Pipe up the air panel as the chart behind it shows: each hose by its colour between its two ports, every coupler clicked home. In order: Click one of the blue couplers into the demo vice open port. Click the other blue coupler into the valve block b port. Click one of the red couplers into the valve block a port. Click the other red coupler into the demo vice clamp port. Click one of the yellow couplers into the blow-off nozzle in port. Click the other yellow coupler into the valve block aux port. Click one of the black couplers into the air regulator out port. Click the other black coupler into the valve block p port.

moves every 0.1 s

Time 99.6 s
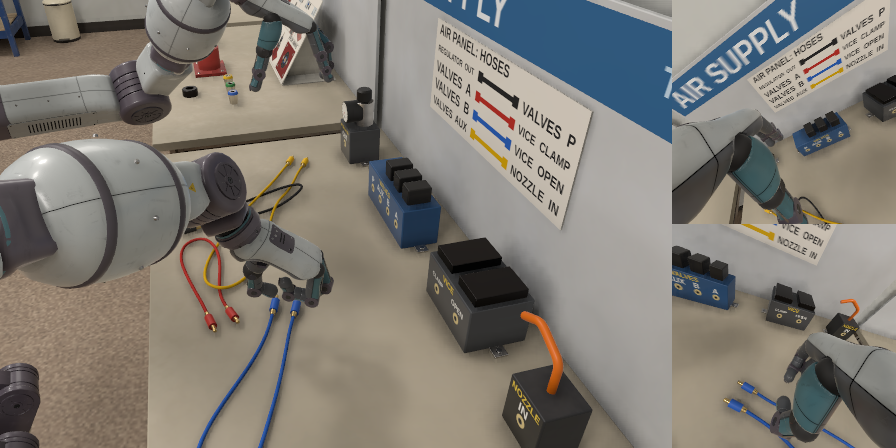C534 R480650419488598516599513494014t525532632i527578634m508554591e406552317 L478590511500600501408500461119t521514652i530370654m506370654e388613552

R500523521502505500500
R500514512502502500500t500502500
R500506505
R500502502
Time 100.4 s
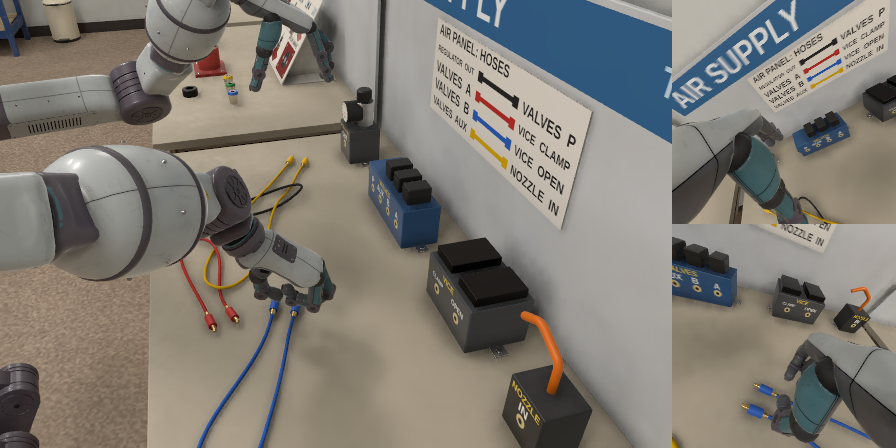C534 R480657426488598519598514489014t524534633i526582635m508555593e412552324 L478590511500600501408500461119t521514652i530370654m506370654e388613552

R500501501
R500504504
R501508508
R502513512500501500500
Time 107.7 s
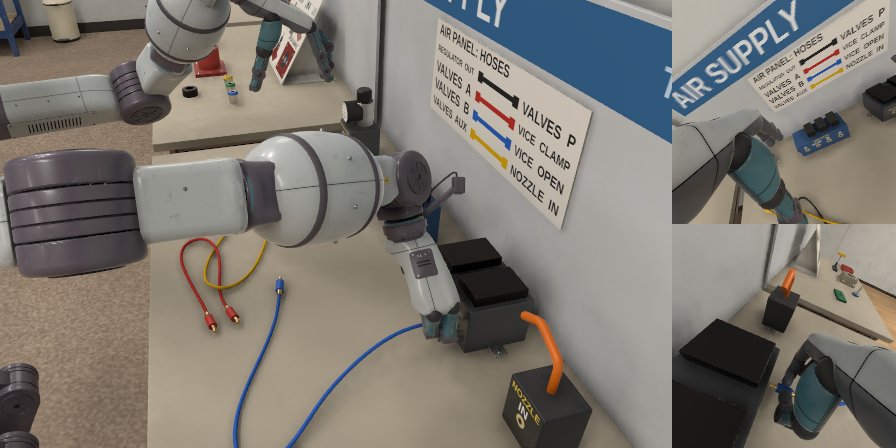C534 R539660415512597520520517404000t524542633i527570636m508556578e439571363 L478590511500600501408500461119t521514652i530370654m506370654e388613552

R507500503500501500500e504507506
R506500503500502500500e504510504
R504500501500502500500e504509503
R503500501e502506501
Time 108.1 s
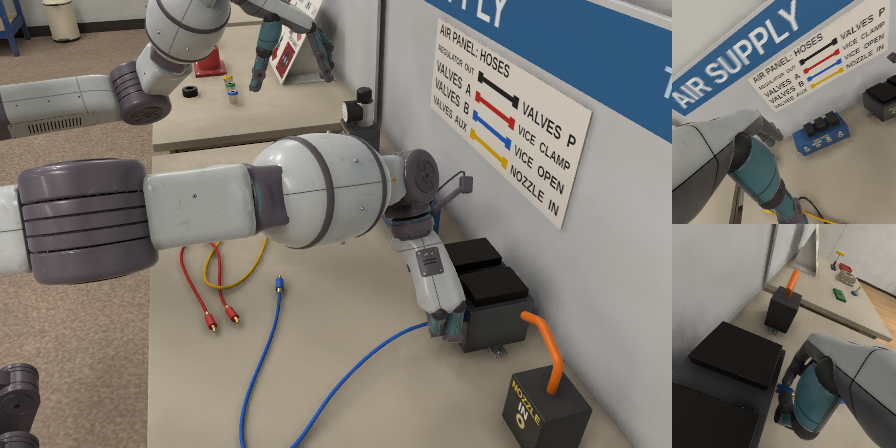C534 R541660416512597519518517403001t524542633i527570636m508556578e441574365 L478590511500600501408500461119t521514652i530370654m506370654e388613552

R502499500500501500500t503509496i502491495e501503501
Rt503511495i502490494e501502501
Rt503512494i502488493
Rt503514493i503487492
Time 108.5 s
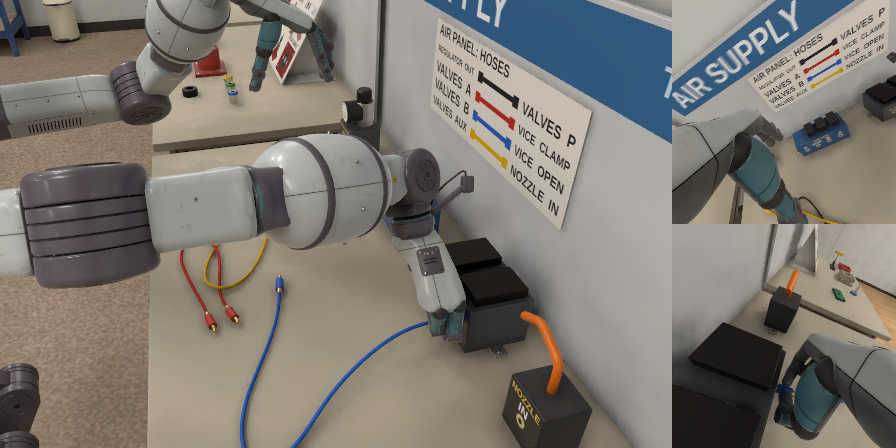C534 R541660416512597519517517403001t524542633i527570636m508556578e441575365 L478590511500600501408500461119t521514652i530370654m506370654e388613552

R501500500t503515493i503485491
R503500501500501500500t503516492
R504500503t502511495i500488493
R502500503t501503498i498495497
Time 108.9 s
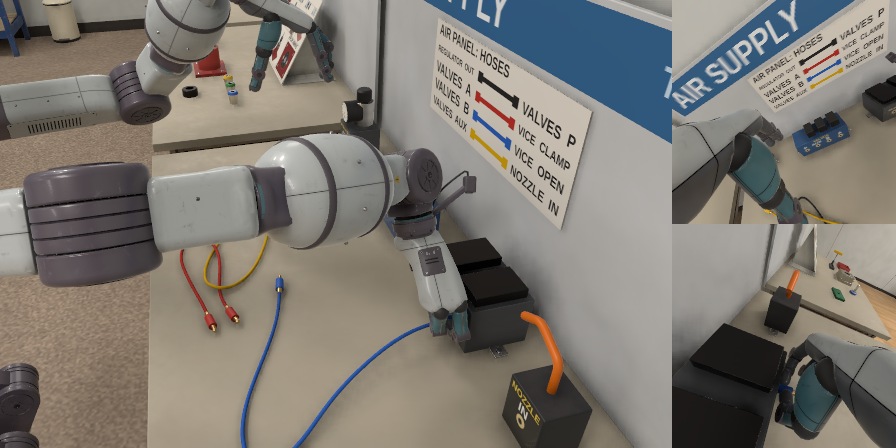C534 R542660417512597519516517403000t523543633i530570636m508556578e441575366 L478590511500600501408500461119t521514652i530370654m506370654e388613552

R498500501t501499500i498500500
R492502498t501499500i499501500
R488503498t500499500i499502500
R487503497t500498500
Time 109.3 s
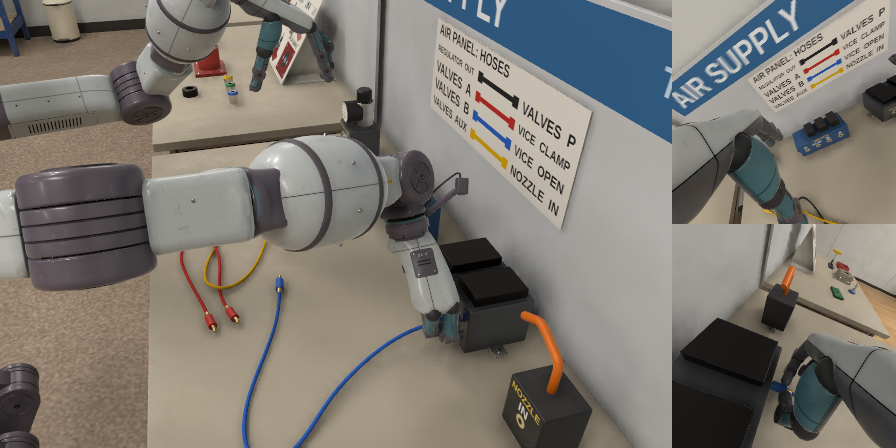C534 R539661416512597519517517403002t524541633i529572636m508556578e440575364 L478590511500600501408500461119t521514652i530370654m506370654e388613552

R488503498t500504499i499496498m500499514
Rt500506498i499494497m500499512
Rt501506498m500500507
R502500500t501504499i501496499m500500498
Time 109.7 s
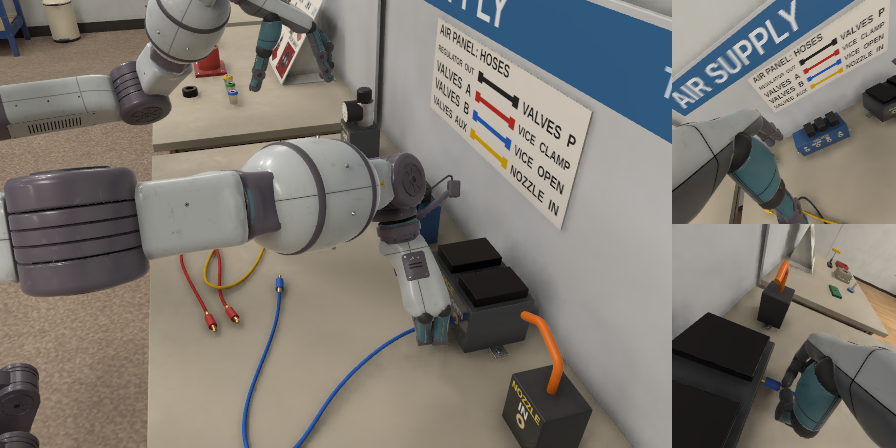C534 R536661415512597519517517403000t524545632i528567634m508555589e440574361 L478590511500600501408500461119t521514652i530370654m506370654e388613552

Rm500500496
R503498501t501504499i501497499m500500496
R504497502t501505498i500495498m500500497
R505498502t501506498
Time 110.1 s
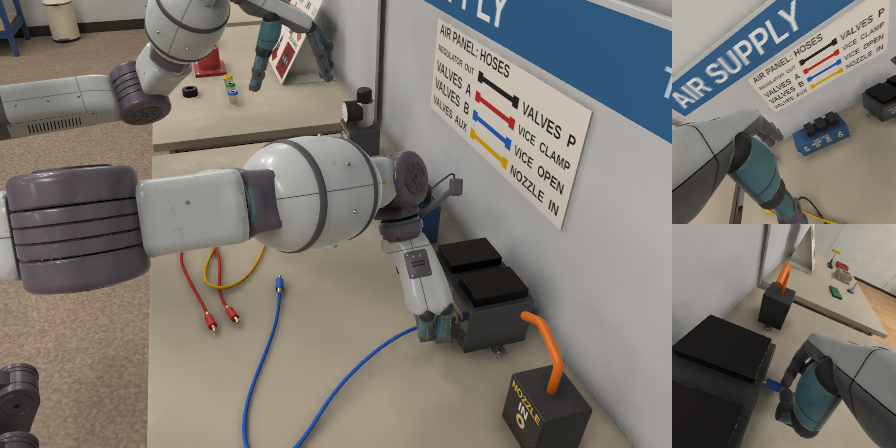C534 R537660416512597519517517403000t523545633i528567635m509554584e440574362 L478590511500600501408500461119t521514652i530370654m506370654e388613552

R506500502t502507497i501494497
R507500502t502507497i502493496
R508500503t502508497i502492496
R510500504t502508496i502491495
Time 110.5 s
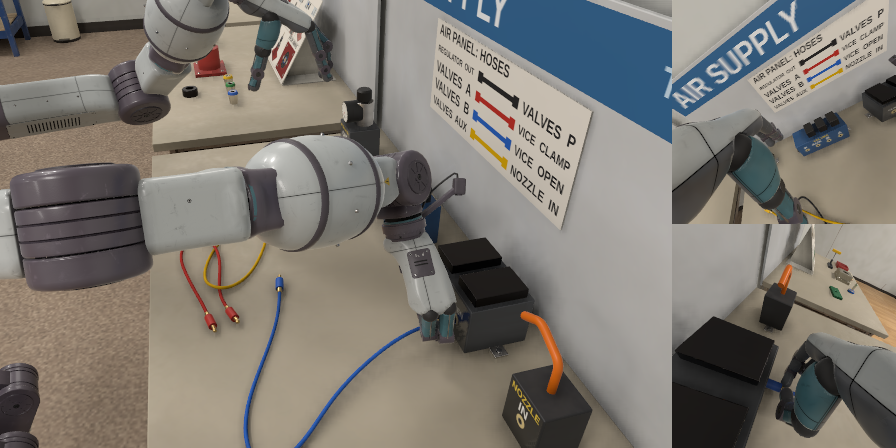C534 R538660416512597519516517403000t523546633i528568636m509554584e440574363 L477589511500600501408500461119t521514652i530370654m506370654e388613552

R509500504t502509496i501490495
R508500503500500500500i501489494
R507500503
Rt503510495i503488494m500501499
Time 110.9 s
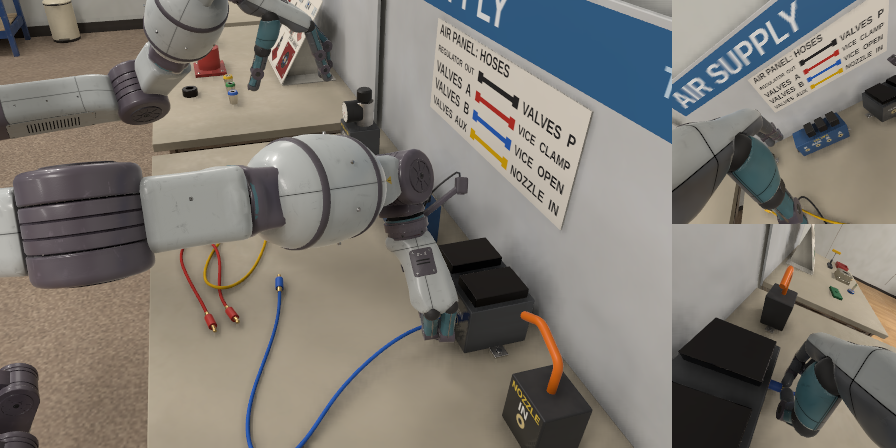C534 R539660416512597519516517403000t523546633i527568636m509554584e441575364 L477589511500600501408500461119t521514652i530370654m506370654e388613552

hold
Rt503511494i503487492m500500498
R506501503
R505500502t501513493i498486491
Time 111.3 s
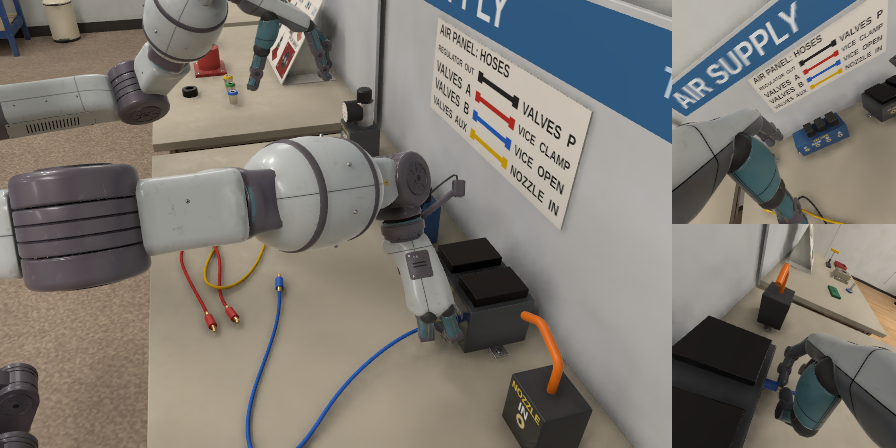C534 R537661415512598519515517403000t525546633i535567636m509555582e440575363 L477589510500600501408500461119t521514652i530370654m506370654e388613552

R504499503
R503498503t501515493m500501499
R503498504
hold
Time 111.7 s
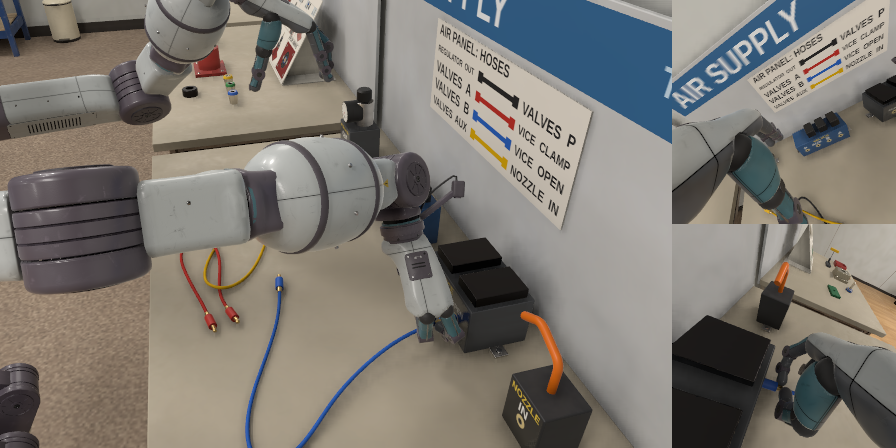C534 R537661415512598519515517403000t525546633i537566636m509556581e440574362 L478590511500600501408500461119t521514652i530370654m506370654e388613552

Rt502516492i494486492m500500498
hold
Ri497484490
Rt505515492
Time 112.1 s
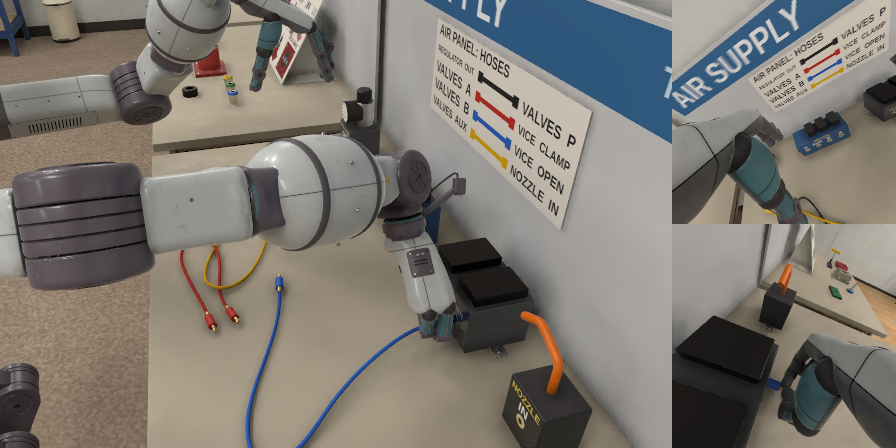C534 R538660416512597519516517403000t521548633i527567636m509555579e440574363 L478590511500600501408500461119t521514652i530370654m506370654e388613552

hold
R500500500t505515492
R499500500t504510494i502490493m500500502
R497500499t503497500i500503497m500500507
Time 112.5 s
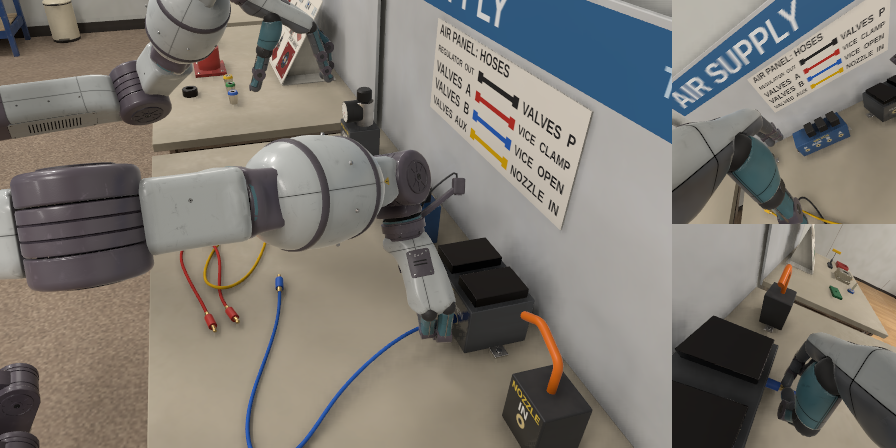C534 R538660416512597519516517403000t521548633i527567636m509555580e440574363 L478590511500600501408500461119t521514652i530370654m506370654e388613552

Rt502488501i498514499m500500507
R497500499t502486502i498515501m500499510
R497498499t500489501i498512502
R497496499t500496499m500500505
